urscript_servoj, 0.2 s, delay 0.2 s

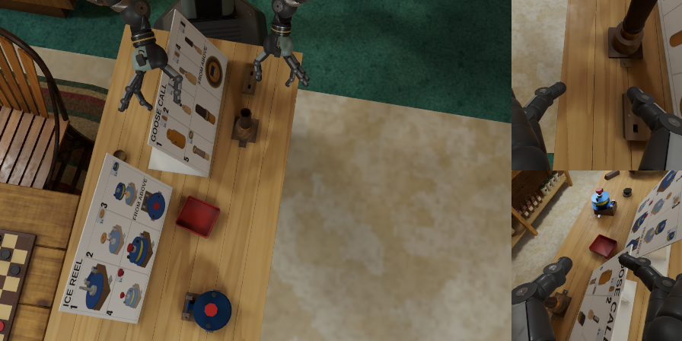R joints 81 43 -62 104 -64 -42 -142, 733 -156 348, 85 16 -50, 11 -99 -13, 57, tips 0 -40 145, 23 101 130, 0 35 146, -23 101 130. L joints 71 55 -83 120 -52 -43 -152, 590 172 113, 65 -17 -74, -31 -95 -5, 75, tips 0 47 145, 23 -102 129, 0 -46 147, -23 -102 129. Torso joints 742. Base. Camera 1310 -23 1650, -27 6 -96, 12 99 3
servoj([1.4167, 0.7486, -1.0819, 1.8178, -1.1102, -0.7311, -2.4867]) # right
rq_move(140) # right
set_thumb([0.000, -0.040, 0.145]) # right
set_index([0.023, 0.101, 0.130]) # right
set_middle([0.000, 0.035, 0.146]) # right
set_ring([-0.023, 0.101, 0.130]) # right
servoj([1.2362, 0.9555, -1.4498, 2.1029, -0.9076, -0.7457, -2.6614]) # left
rq_move(104) # left
set_thumb([0.000, 0.047, 0.145]) # left
set_index([0.023, -0.102, 0.129]) # left
set_middle([0.000, -0.046, 0.147]) # left
set_ring([-0.023, -0.102, 0.129]) # left
set_torso([0.742])
set_base([0.000, 0.000, 0.0000])

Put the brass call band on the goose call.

servoj([1.3510, 0.9064, -1.0784, 1.7992, -1.0690, -0.6626, -2.5496]) # right
rq_move(128) # right
set_thumb([0.000, -0.041, 0.145]) # right
set_index([0.023, 0.103, 0.129]) # right
set_middle([0.000, 0.039, 0.146]) # right
set_ring([-0.023, 0.102, 0.130]) # right
servoj([1.2362, 0.9547, -1.4500, 2.1016, -0.9079, -0.7458, -2.6615]) # left
set_index([0.023, -0.102, 0.130]) # left
set_ring([-0.023, -0.102, 0.130]) # left
